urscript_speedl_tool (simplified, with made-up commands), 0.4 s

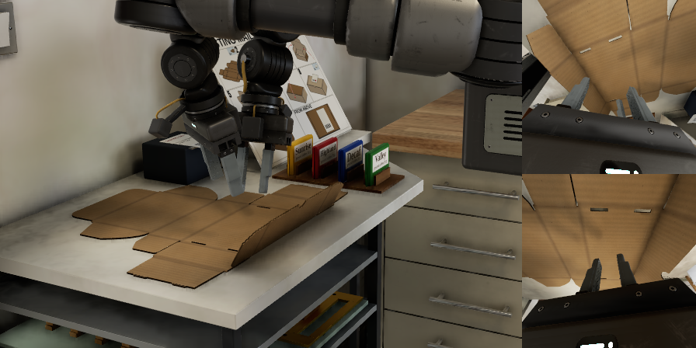R -26 429 1417, -13 95 -28, 96 5 -28, 29. L -66 389 1321, 20 96 20, -45 -9 89, 68. Camera 1403, -1 28 96, 100 3 0

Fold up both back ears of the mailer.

right: speedl(in_tool([0.087, -0.027, -0.028, -0.17, 0.18, -1.23]), a=5)
right: rq_move(92)
left: speedl(in_tool([0.111, 0.029, -0.028, 0.23, 0.23, 1.23]), a=5)
left: rq_move(93)
